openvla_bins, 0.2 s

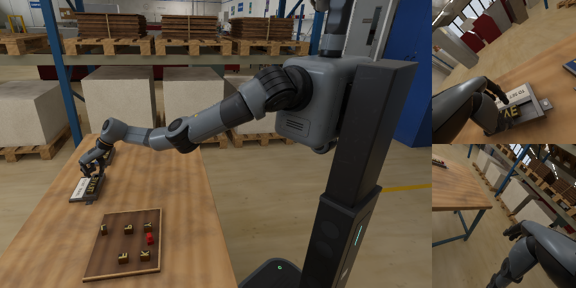R 285 -194 1299, -2 90 43, -65 -34 68, 96, tips 17 -13 122, 29 106 123, 6 107 125, -18 107 121. L -493 125 1020, -2 90 44, 92 -16 37, 15, tips 16 -25 123, 25 -67 125, 6 -45 64, -14 -43 57. Base. Camera 1445, 2 -90 -43

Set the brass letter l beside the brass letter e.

128 128 128 128 128 128 255 128 128 128 128 128 128 128 128 128 128 128 128 141 128 96 129 157 142 47 128 128 128 128 127 128 128 128 133 128 128 131 128 128 128
